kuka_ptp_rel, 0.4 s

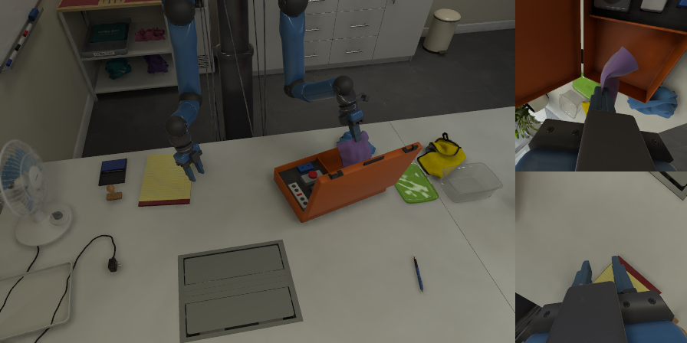R joints 9 5 111 13 -107 -49, 487 -235 150, 18 19 -97, 71 -71 0, 39. L joints 24 3 125 -7 -100 -102, 464 413 220, 37 29 -88, -89 -18 -43, 3. Torso joints 701. Base. Camera 1445 -150 1182, -67 11 -74, 17 99 0

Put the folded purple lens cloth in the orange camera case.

L: PTP_REL {A1 0.48, A2 3.99, A3 -5.33, A4 1.73, A5 1.02, A6 0.32}
L: GRIP(1.7)
